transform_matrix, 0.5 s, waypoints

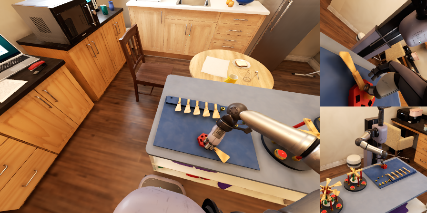R 351 -173 54, 4 7 -100, -88 48 0, 20, tips 12 23 104, 20 55 105, 5 55 105, -9 34 55. Base. Camera 122 15 606, 58 13 -81, 23 -97 0
matrix: -0.480 -0.877 0.038 0.351 -0.873 0.481 0.075 -0.173 -0.084 0.003 -0.996 0.054; gripper: 0.020; thumb: 0.012 0.023 0.104; index: 0.020 0.055 0.105; middle: 0.005 0.055 0.105; ring: -0.009 0.034 0.055
base: 0.000 0.000 0.000

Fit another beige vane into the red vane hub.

matrix: -0.730 -0.681 0.064 0.429 -0.678 0.733 0.061 -0.127 -0.088 0.001 -0.996 0.105; gripper: 0.025; thumb: 0.013 0.020 0.104; index: 0.020 0.058 0.105; middle: 0.005 0.058 0.105
